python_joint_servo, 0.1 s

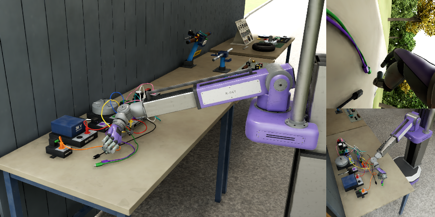R joints -12 74 220 68 -71 -157, 737 325 52, 54 56 -64, -64 76 12, 1, tips 18 33 102, 19 61 103, 7 36 85, -8 31 77, -18 32 69. Torso joints 693. Base. Camera 87 1556 805, 27 -89 -37, -95 -30 1
arm.servo_j([-0.201, 1.288, 0.220, 1.185, -1.232, -2.741])
arm.gripper.move(0.001)
arm.move_thumb(0.018, 0.033, 0.102)
arm.move_index(0.019, 0.061, 0.103)
arm.move_middle(0.007, 0.036, 0.085)
arm.move_ring(-0.008, 0.031, 0.077)
arm.move_little(-0.018, 0.032, 0.069)
torso.move(0.693)
base.move(0.000, 0.000, 0.000)

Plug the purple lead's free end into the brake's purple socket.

arm.servo_j([-0.198, 1.265, 0.236, 1.181, -1.264, -2.695])
arm.gripper.move(0.002)
arm.move_thumb(0.018, 0.031, 0.103)
arm.move_index(0.018, 0.063, 0.104)
arm.move_middle(0.006, 0.036, 0.086)
arm.move_ring(-0.009, 0.031, 0.076)
arm.move_little(-0.018, 0.032, 0.071)
